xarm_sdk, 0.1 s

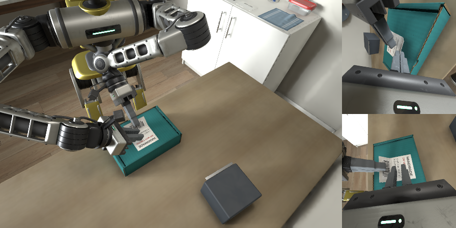R 440 -8 84, -14 75 -64, 98 20 3, 13. L 388 2 81, 75 16 -64, -63 -12 -77, 0. Base. Camera 793 -90 642, -54 30 -78, 42 90 6
right.set_servo_cartesian([440.0, -7.7, 84.1, 177.7, -49.9, 103.4])
right.set_gripper_position(104)
left.set_servo_cartesian([388.5, 2.3, 81.3, -129.6, 0.3, -78.6])
left.set_gripper_position(2)
base.move(0.0, 0.0, 0.0)

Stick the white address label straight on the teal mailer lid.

right.set_servo_cartesian([439.3, -5.6, 74.2, 177.6, -49.9, 103.4])
left.set_servo_cartesian([388.5, 2.0, 80.8, -129.7, 0.3, -78.6])
left.set_gripper_position(0)
base.move(-0.1, 0.0, 0.0)
